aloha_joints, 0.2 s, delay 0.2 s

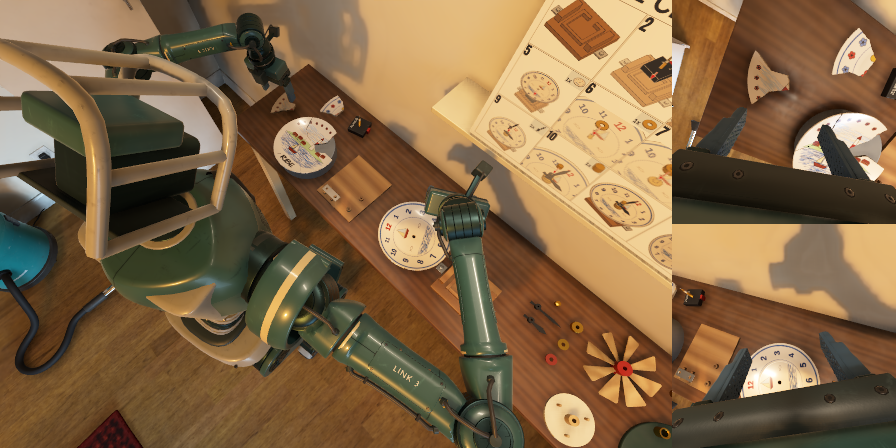R joints 107 98 -102 133 -104 58 24, 412 -346 205, 61 17 -77, 27 -96 0, 83. L joints 82 47 -83 94 -98 86 47, 514 228 121, 10 -5 -99, 0 -100 5, 87. Torso joints 375. Base. Camera 15 -349 906, 28 25 -93, 54 -84 -6
[1.430, 0.824, -1.445, 1.649, -1.706, 1.498, 0.817, 0.79, 1.861, 1.703, -1.780, 2.321, -1.809, 1.013, 0.419, 0.75, 0.375, 0.000, 0.000, 0.000]

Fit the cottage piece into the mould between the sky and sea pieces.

[1.316, 0.853, -1.439, 1.538, -1.725, 1.360, 0.962, 0.79, 1.861, 1.703, -1.780, 2.321, -1.809, 1.013, 0.419, 0.75, 0.375, 0.000, 0.000, 0.000]
